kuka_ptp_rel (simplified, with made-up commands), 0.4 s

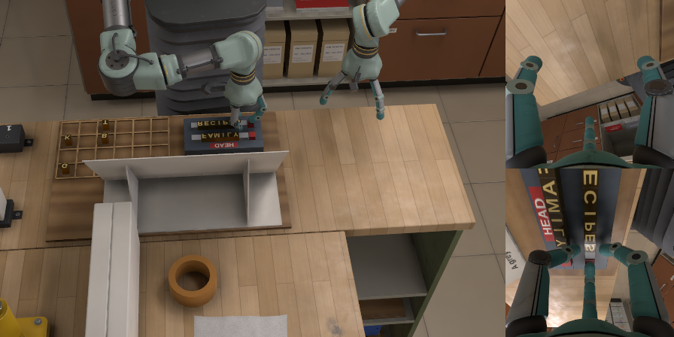R joints 77 8 -85 105 -142 117 93, 402 48 904, 1 2 -100, -81 59 1, 30, tips 0 -25 147, 22 12 147, -17 10 144. L joints 106 59 -106 111 -115 102 -71, 449 321 990, 0 0 -100, 0 -100 0, 142, tips 0 82 147, 71 -41 147, -71 -41 147. Torso joints 375. Base. Camera 1572 -191 2214, -60 14 -78, 19 98 2

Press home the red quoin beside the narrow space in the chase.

R: PTP_REL {A1 3.41, A2 -0.45, A3 1.37, A4 0.66, A5 2.66, A6 1.96, A7 -1.40}
R: GRIP(70.8)
R: SET_thumb({thumb_x 0.0, thumb_y -6.0, thumb_z -0.1})
R: SET_index({index_x 5.0, index_y 2.0, index_z 0.0})
R: SET_middle({middle_x -8.8, middle_y 4.6, middle_z -3.2})
L: PTP_REL {A1 0.13, A2 0.36, A3 0.02, A4 0.51, A5 -0.09, A6 0.02, A7 0.16}
